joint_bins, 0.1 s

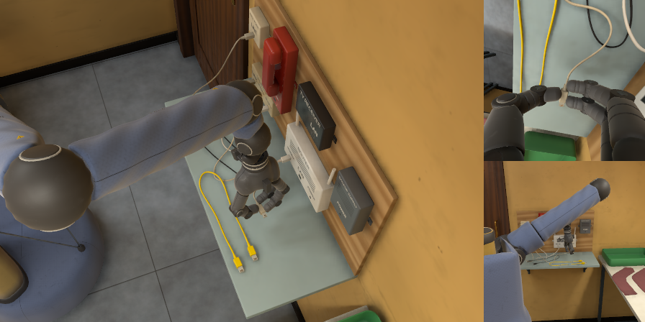R joints 19 122 -39 113 -66 13 117, 392 -824 60, -3 -14 -99, 96 -28 0, 6, tips 0 -16 159, 15 13 160, -15 13 161. Torso joints 567. Base. Camera -102 -1177 1238, 41 34 -85, 64 -77 0

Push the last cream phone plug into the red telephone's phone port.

126 130 135 133 127 127 116 0 128 127 129 128 128 128 128 128 128 128 128 128 128
